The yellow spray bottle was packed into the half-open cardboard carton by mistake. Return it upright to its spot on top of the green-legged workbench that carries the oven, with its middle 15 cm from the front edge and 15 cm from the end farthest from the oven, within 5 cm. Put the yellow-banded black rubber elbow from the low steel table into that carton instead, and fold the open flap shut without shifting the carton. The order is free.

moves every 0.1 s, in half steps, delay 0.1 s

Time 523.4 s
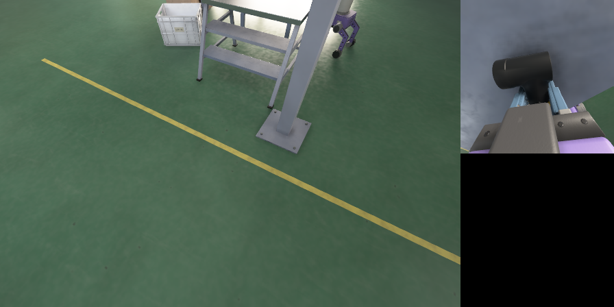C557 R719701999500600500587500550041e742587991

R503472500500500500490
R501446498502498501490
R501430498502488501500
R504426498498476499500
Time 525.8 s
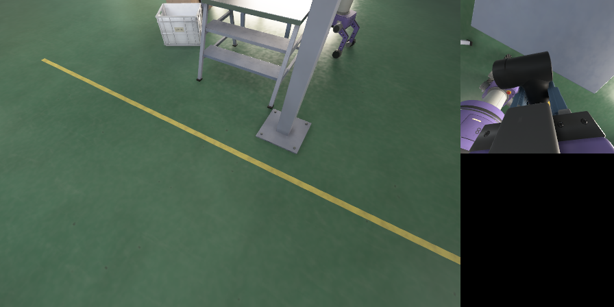C557 R737646997500600500486500599041e765534972

hold
hold
hold
B500498501
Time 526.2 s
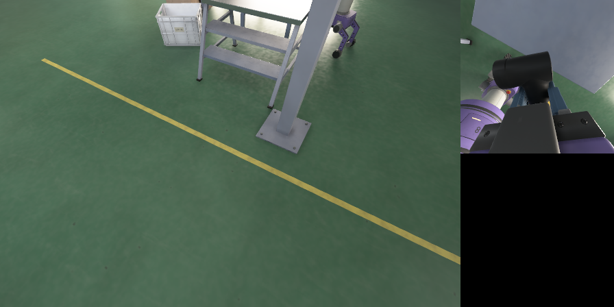C557 R737646997500600500486500599041e765534972

B500494503
B499489506
B498484509
B498480511
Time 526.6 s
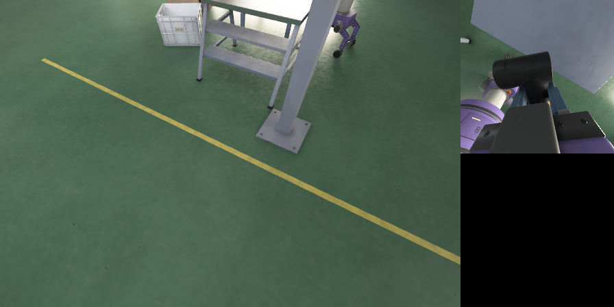C557 R738646997500600500484500599041e768534974

R503496502 B498476513
B498472515
B498468517
B497464520
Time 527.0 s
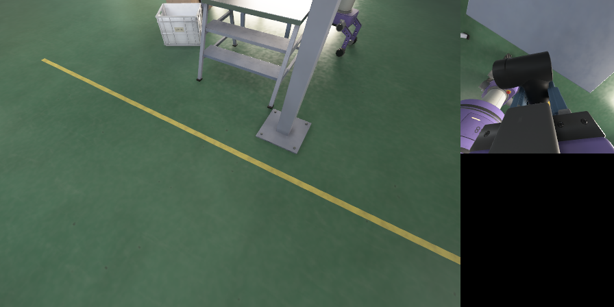C557 R743646999500600500479500598041e774534979

B497460522
B497457523
B497453525
B497449527
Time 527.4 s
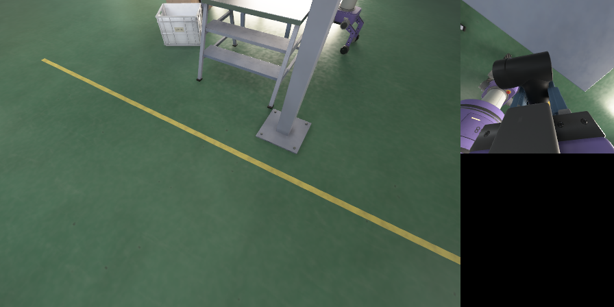C557 R751646999500600500472500596041e783534988

B496446529
B496444531
B496441532
B496437534
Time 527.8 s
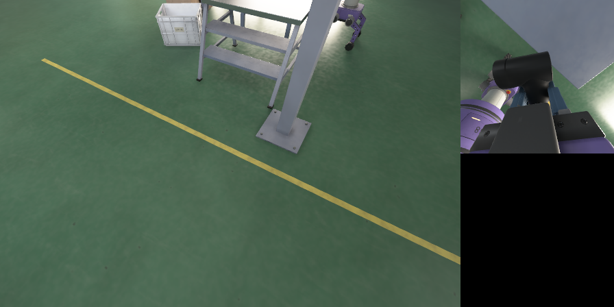C557 R760646999500600500464500593041e793534999

B496435535
B496433537
B496432537
B496430538
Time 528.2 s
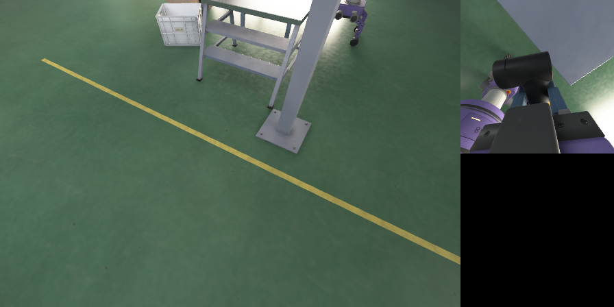C557 R770646999500600500453500588041e805534999

B496429539
B496427539
B496427539
B496427540
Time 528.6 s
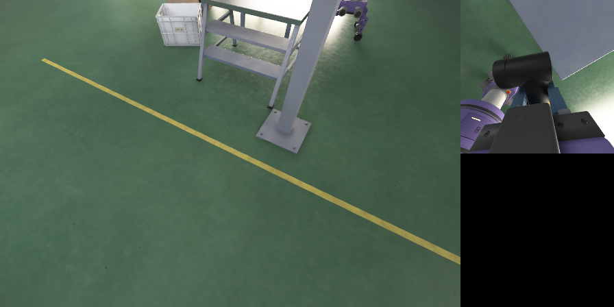C557 R778646999500600500444500583041e813534999

B496426540
B496426540
B496426540
B496427540
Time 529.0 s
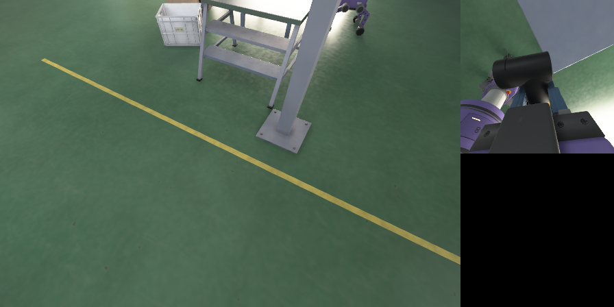C557 R785646999500600500434500575041e821534999

B496428540
B496428539
B496429538
B496431537
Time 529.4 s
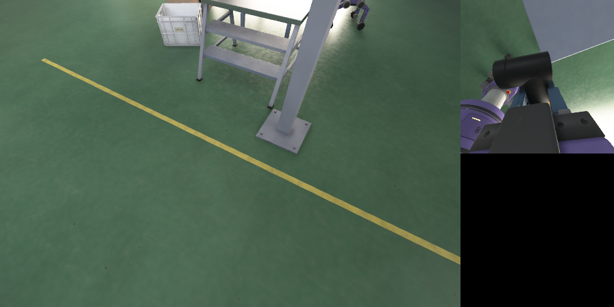C557 R791646999500600500426500567041e828534999

B496434536
B496436535
B496438534
B496441532
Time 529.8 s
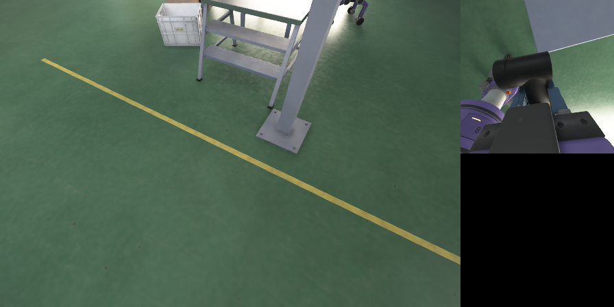C557 R794646999500600500419500558041e831534999

B496443531
B496445529
B497449527
B497453526
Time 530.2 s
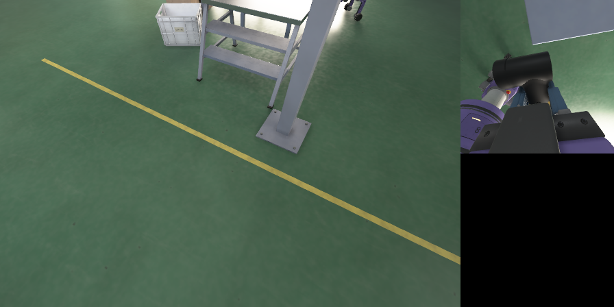C557 R796646999500600500413500550041e833534999

B497456524
B497460522
B497464520
B497468517
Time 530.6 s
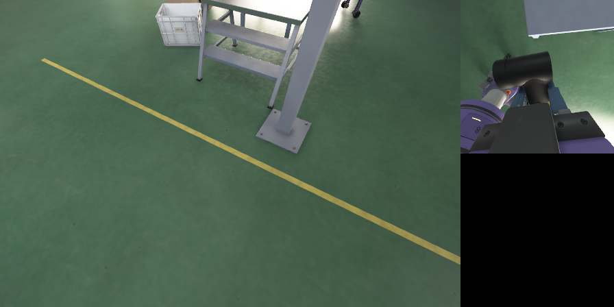C557 R797646999500600500410500543041e833534999

B498472515
B498476513
B498480511
B499484509
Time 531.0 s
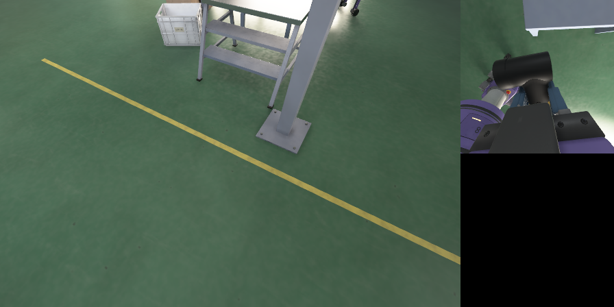C557 R797646999500600500408500540041e833534999

B499489506
B499493503
hold
B501498501
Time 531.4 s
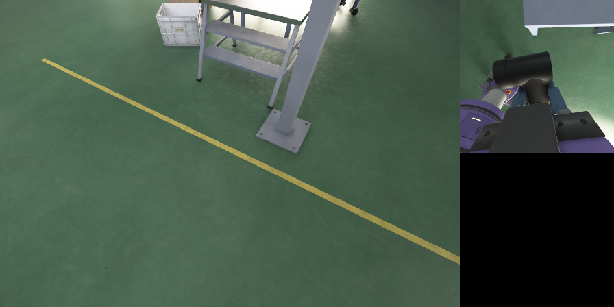C557 R797646999500600500408500539041e832534999

B502496502
B503492503
B505488504
B506485505
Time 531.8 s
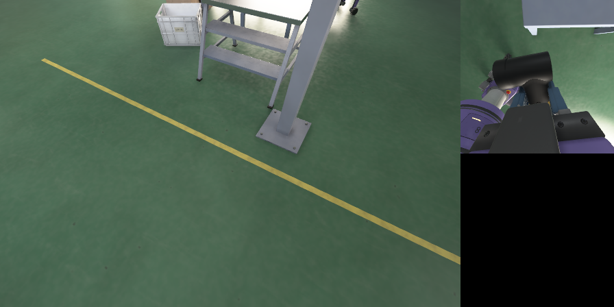C557 R795646999500600500407500538041e830534999

B507482505
B508479506
B509476508
B510473510
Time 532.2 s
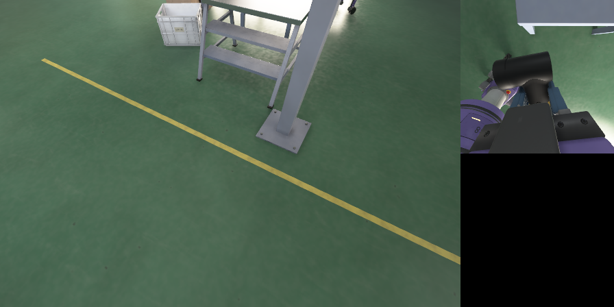C557 R790646999500600500407500536041e825534999

B511471510
B513468511
B514464512
B515461513
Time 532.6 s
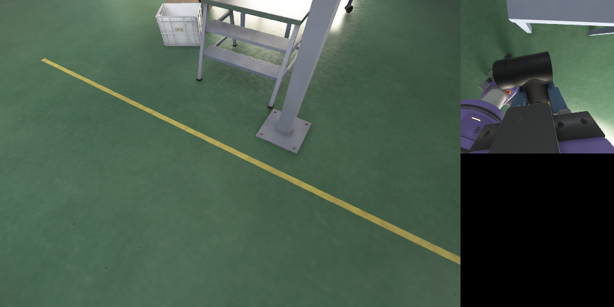C557 R784646999500600500406500533041e819534999

B516459513
B517457514
B518454516
B519451517
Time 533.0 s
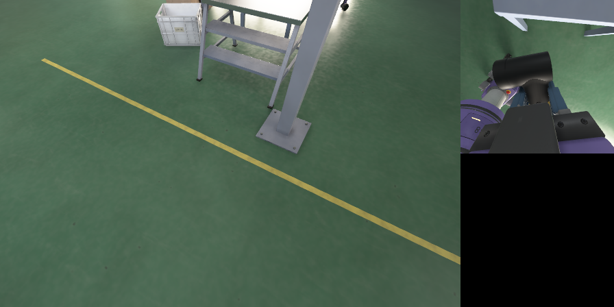C557 R773646999500600500404500529041e809534999

B520449517
B520447517
B521445518
B522443519
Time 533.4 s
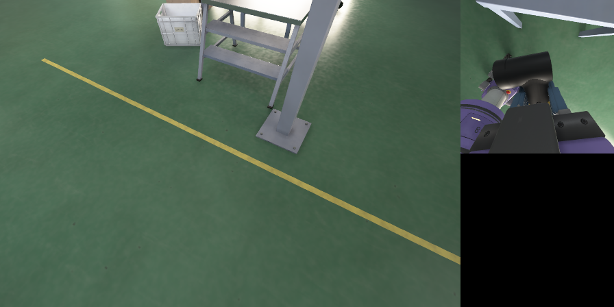C557 R758646999500600500403500523041e791534999

B523441520
B524440520
B525439520
B526436521
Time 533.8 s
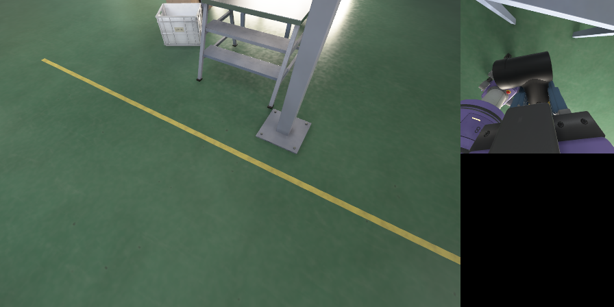C557 R743646999500600500402500518041e778534999

B526435522
B526435522
B526433523
B526433523
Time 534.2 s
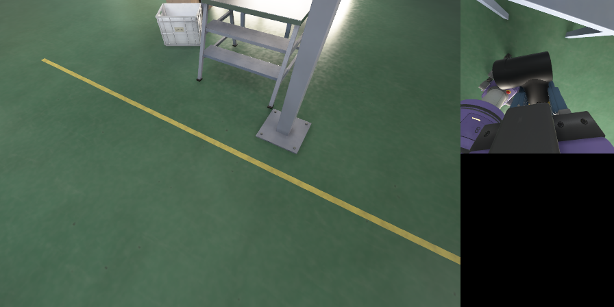C557 R724646999500600500401500511041e758534999

B527432523
B528431523
B528430523
B527430523
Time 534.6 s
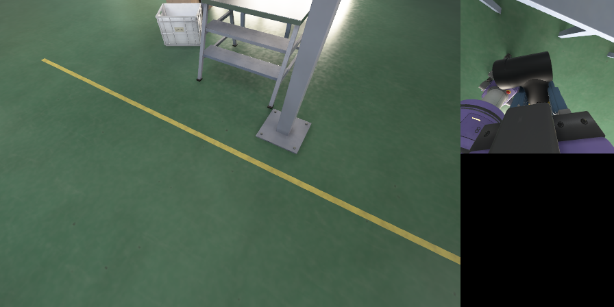C557 R701646999500600500400500503041e730534999

B528429523
B528430523
B528430524
B527431523
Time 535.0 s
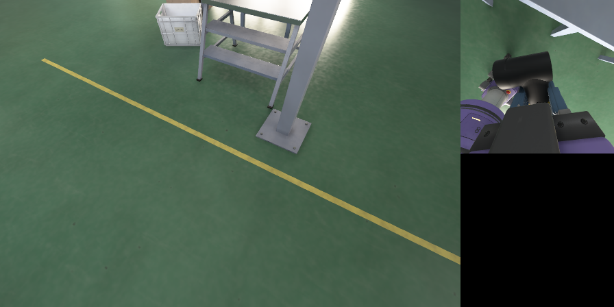C557 R679646999500600500400500496041e706534999

B528431523
B528432523
B527433523
B526434522
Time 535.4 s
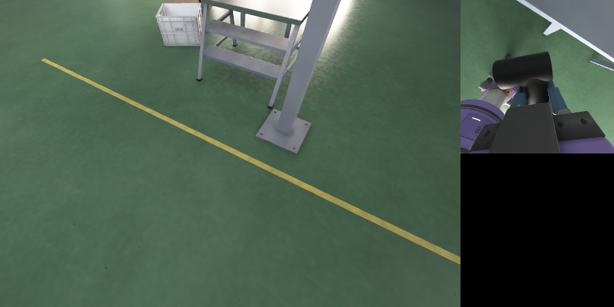C557 R657646999500600500401500489041e682534999

B526434522
B526435522
B525436521
B524438521
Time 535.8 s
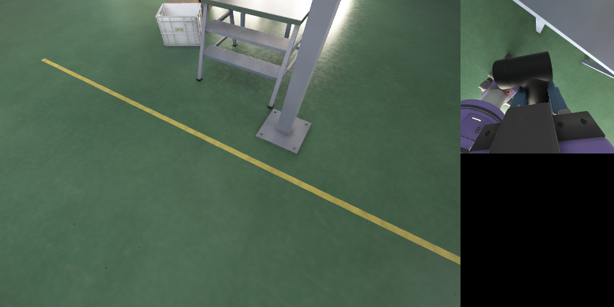C557 R635646999500600500402500482041e658534999

B523440520
B523441520
B523443519
B522445518
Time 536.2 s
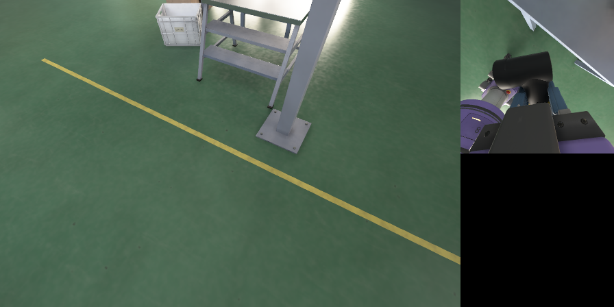C557 R617646999500600500403500477041e642534999

B521447517
B520450517
B519453516
B517455515
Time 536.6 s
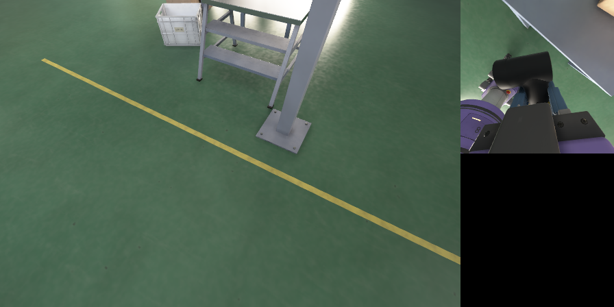C557 R599646999500600500404500472041e622534999

B516457514
B516458514
B515461513
B514464512
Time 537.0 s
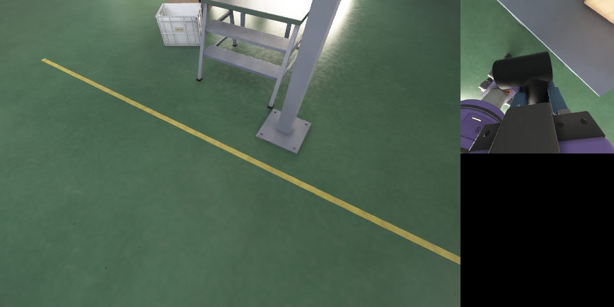C557 R583646999500600500406500467041e602534999

B513468511
B511471510
B510473509
B509476508
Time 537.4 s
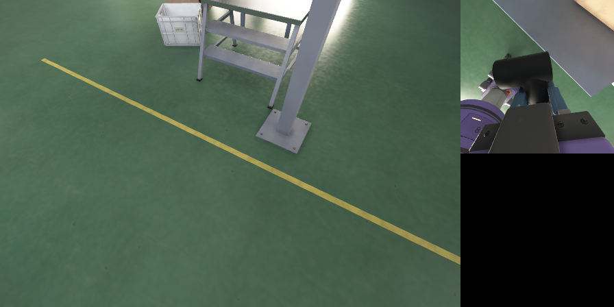C557 R572646999500600500407500464041e590534999

B508479507
B507483506
B506486505
B504489503
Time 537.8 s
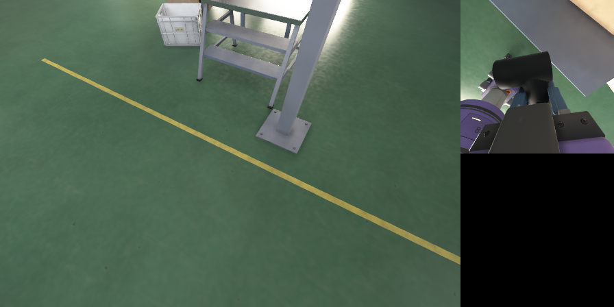C557 R566646999500600500407500462041e583534999

B503492502
B502495502
hold
hold
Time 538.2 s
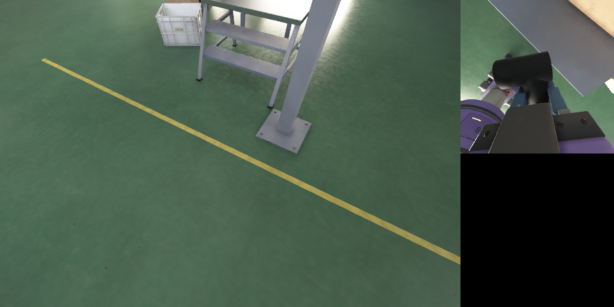C557 R564646999500600500408500462041e581534999

hold
B500499501
B501495502
B501490503
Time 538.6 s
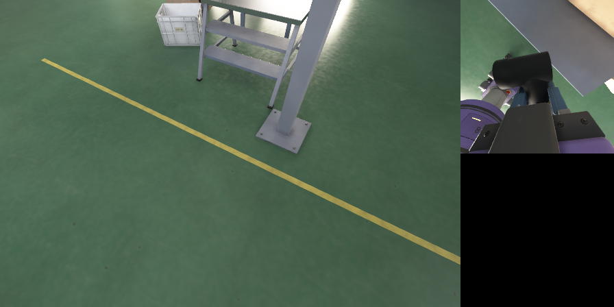C557 R565646999500600500408500462041e581534999

B502485505
B503480507
B503476508
B504472510
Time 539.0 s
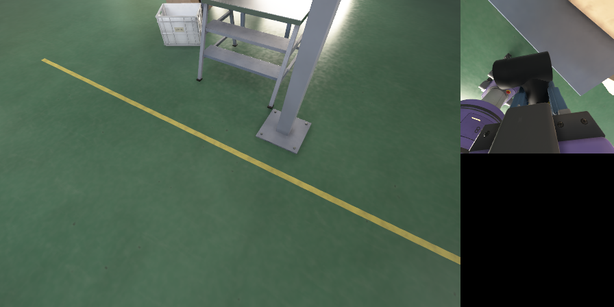C557 R559646999500600500408500460041e574534999

B505468511
B505463513
B505459515
B506455516
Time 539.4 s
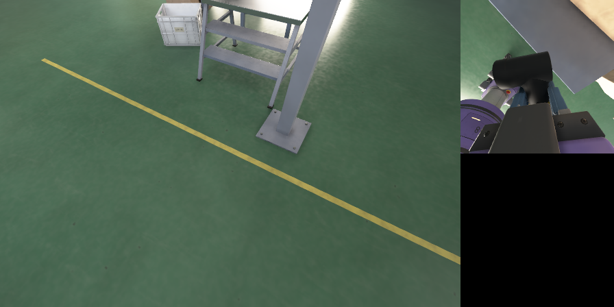C557 R550646999500600500410500457041e566534999

B507452517
B508449518
B508445519
B509442520
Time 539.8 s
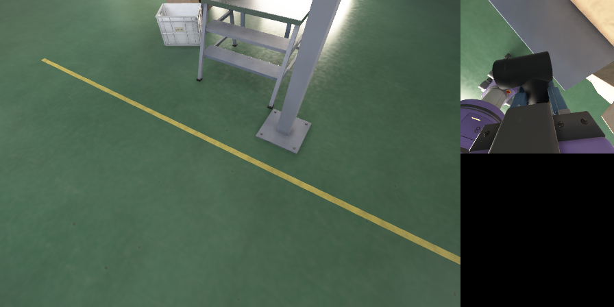C557 R533646999500600500413500451041e545534999

B509439522
B510437523
B510435523
B510432523
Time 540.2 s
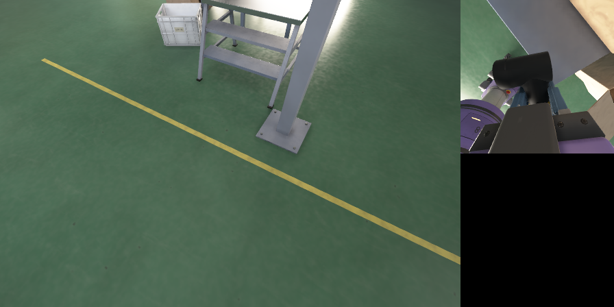C557 R517646999500600500416500446041e530534999

B510430524
B511429525
B511429526
B511428526
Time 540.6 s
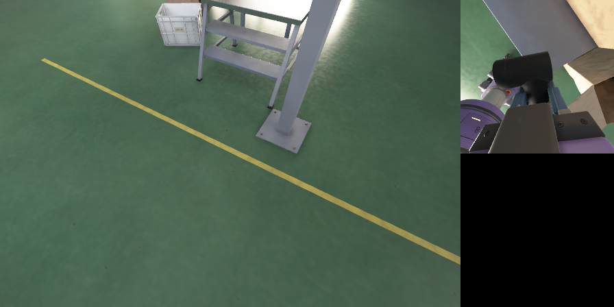C557 R493646999500600500421500439041e501534999

B511427526
B511428525
B511427525
B512427526
